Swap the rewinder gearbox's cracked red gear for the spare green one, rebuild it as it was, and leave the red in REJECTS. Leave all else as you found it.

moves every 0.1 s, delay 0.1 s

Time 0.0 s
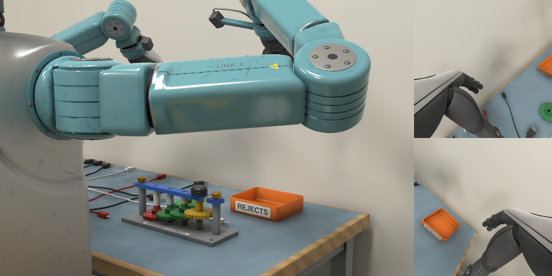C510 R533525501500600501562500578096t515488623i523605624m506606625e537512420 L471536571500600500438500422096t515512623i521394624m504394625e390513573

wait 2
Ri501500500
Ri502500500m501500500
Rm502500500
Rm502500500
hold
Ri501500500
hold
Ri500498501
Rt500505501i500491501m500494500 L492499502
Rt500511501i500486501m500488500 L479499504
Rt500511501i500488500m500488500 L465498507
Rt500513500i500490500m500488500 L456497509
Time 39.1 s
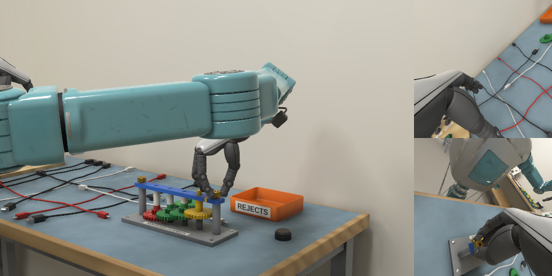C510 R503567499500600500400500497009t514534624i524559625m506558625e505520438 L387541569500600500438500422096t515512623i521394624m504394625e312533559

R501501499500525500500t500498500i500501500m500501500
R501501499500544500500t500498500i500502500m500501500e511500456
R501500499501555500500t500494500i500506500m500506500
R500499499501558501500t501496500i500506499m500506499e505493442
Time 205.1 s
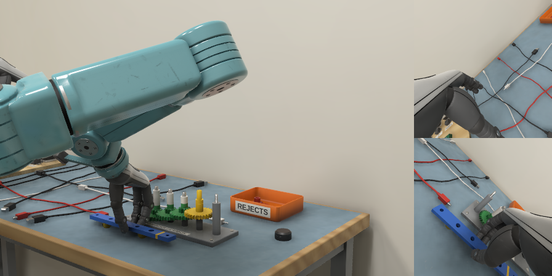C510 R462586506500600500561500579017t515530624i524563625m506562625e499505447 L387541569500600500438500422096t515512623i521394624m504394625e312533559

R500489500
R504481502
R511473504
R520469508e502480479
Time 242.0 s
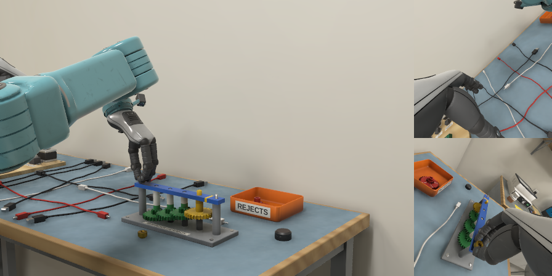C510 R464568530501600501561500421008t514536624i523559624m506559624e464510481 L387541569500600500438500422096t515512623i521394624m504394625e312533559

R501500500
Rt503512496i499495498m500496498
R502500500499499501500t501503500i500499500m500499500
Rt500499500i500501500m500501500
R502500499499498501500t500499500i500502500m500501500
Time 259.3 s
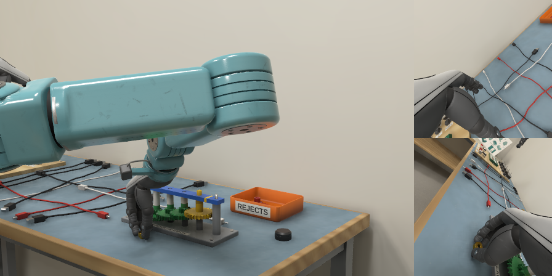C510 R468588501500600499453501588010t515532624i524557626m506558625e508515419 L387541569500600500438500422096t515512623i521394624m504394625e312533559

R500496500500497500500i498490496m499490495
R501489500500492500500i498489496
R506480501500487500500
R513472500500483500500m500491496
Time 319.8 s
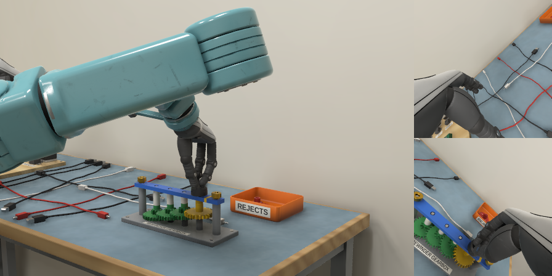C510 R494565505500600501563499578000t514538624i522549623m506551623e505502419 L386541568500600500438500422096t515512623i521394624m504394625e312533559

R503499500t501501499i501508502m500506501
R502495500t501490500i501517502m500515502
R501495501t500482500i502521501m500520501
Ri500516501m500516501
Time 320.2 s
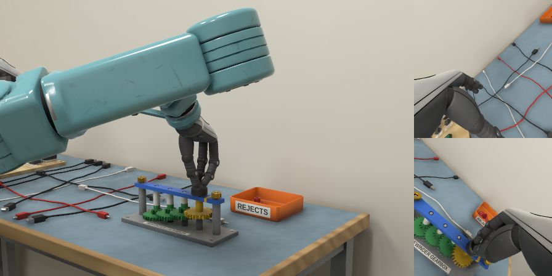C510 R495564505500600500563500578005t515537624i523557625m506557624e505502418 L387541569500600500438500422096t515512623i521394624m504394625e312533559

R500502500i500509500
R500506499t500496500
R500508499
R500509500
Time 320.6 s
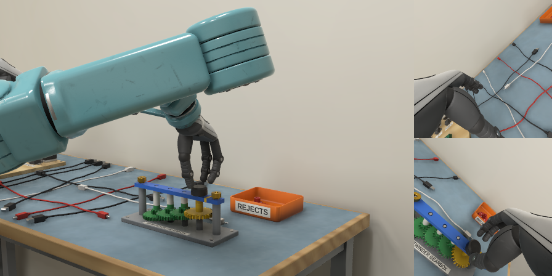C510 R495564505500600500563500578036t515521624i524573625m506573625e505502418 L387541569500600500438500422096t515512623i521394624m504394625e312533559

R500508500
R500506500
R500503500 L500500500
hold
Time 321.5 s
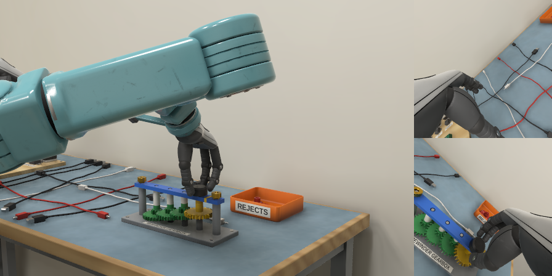C510 R495567505500600500563500578031t515524624i524570625m506570625e506504419 L387541569500600500438500422096t515512623i521394624m504394625e312533559

Rt500504500m500495500
Rt501500500i499500500m500499500
Rt501504499i499499500m500498499
Rt501509498i499497499m500496498
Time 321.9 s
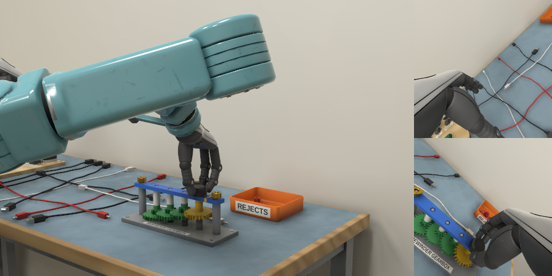C510 R495567505500600500563500578027t515525625i524568626m506567626e506504419 L387541569500600500438500422096t515512623i521394624m504394625e312533559

Rt500511498i500495499m500495498
Rt500510498
Rt500511498i500494499m500494498
hold
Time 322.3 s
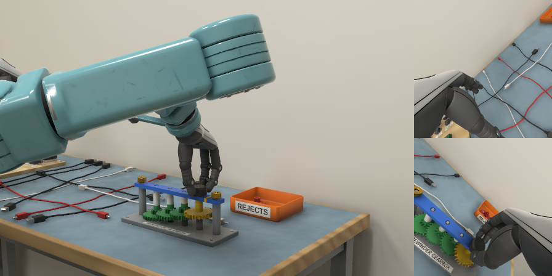C510 R495568505500600500563500578025t515526624i524567625m506567625e506504419 L387541569500600500438500422096t515512623i521394624m504394625e312533559

hold
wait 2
R500499500e499496500
R500498500
R500498500
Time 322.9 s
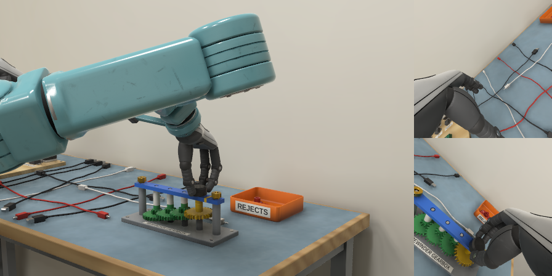C510 R495567505500600500563500578025t515526625i524567626m506566625e506503419 L387541569500600500438500422096t515512623i521394624m504394625e312533559

R500498500
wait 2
Rt500508498i499496499m500496499
R500498500500499500500t500503500i500499500m500498500
Rt500499500i500501500m500501500
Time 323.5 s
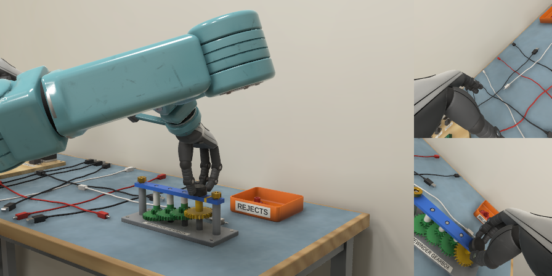C510 R495567505500600500563500578025t515526625i524567626m506567626e506502419 L387541569500600500438500422096t515512623i521394624m504394625e312533559

R500498500500499500500t500499500i500501500
R499499500500499500500t500498500i500502500m500502500
R500500500500499500500t500498500i500503500m500502500
R500500500500498500500t500495500i500505500m500505500
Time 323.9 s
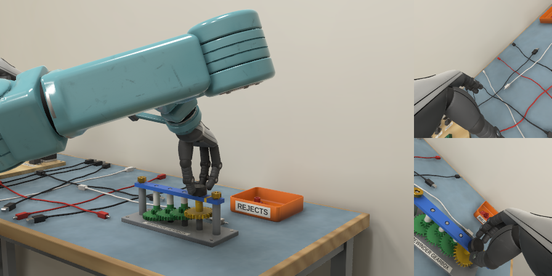C510 R495566505500600500562500579029t515524625i524569626m506568626e506502418 L387541569500600500438500422096t515512623i521394624m504394625e312533559

R500499500t500499500i500501500m500501500
R500492500t500495499i500504499m500506499
R499484500t500491499i499509499m500510499
R497477498t500485500i499515500m500515500
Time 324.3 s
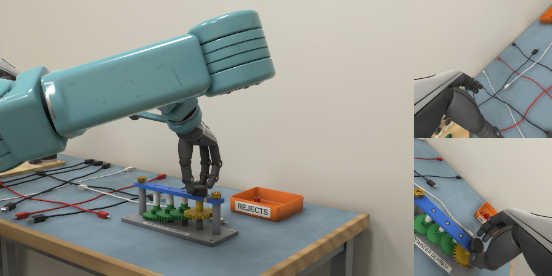C510 R495565505500600500560500580036t515521625i524572626m506572626e506502418 L387541569500600500438500422096t515512623i521394624m504394625e312533559

R492472495500501500500t500486500i500514500m500514500
R482470489e495484492
R473471484500501500500e493481492
R472475483500502500500i500501500m500501500
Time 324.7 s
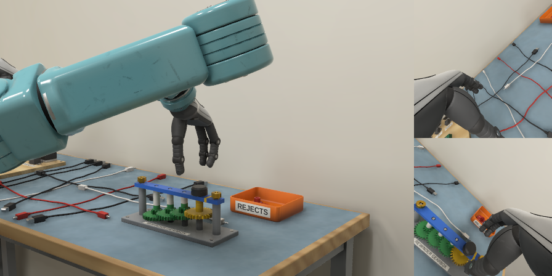C510 R491554503500600500561500579067t515506624i524588625m507588625e504497415 L387541569500600500438500422096t515512623i521394624m504394625e312533559

R476480486
R483486490
R490491494499501500500
R495496497
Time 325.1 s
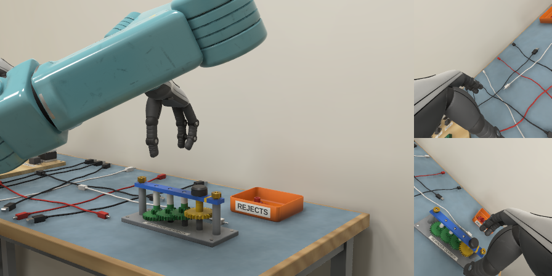C510 R481545497500600500562499578070t515504624i524589625m507589625e502492413 L387541569500600500438500422096t515512623i521394624m504394625e312533559

hold
R500500500
hold
hold
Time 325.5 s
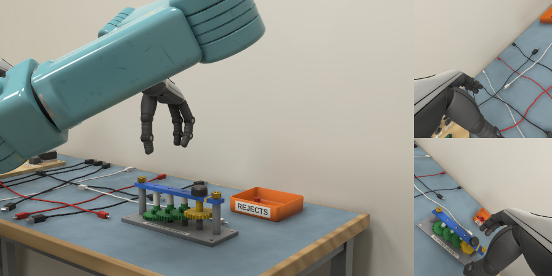C510 R480544496500600500563500578070t515504624i524589625m507589625e501491413 L387541569500600500438500422096t515512623i521394624m504394625e311533559

hold
hold
hold
hold
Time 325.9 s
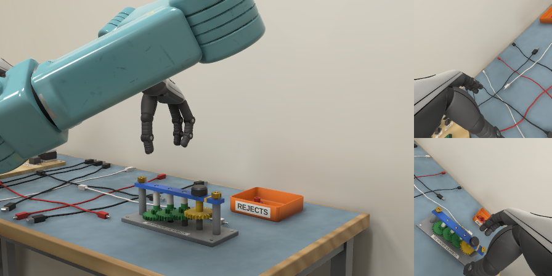C510 R480544496500600500563500578070t515504624i524589625m507589625e501491413 L387541569500600500438500422096t515512623i521394624m504394625e311533559

hold
hold
hold
hold
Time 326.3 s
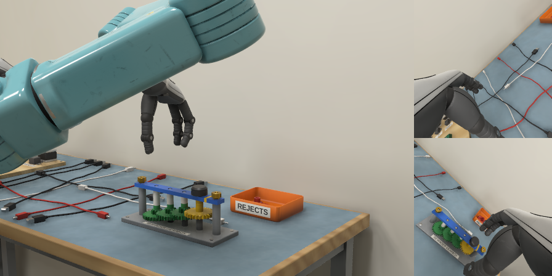C510 R480544496500600500563500578070t515504624i524589625m507589625e501491413 L387541569500600500438500422096t515512623i521394624m504394625e311533559

done
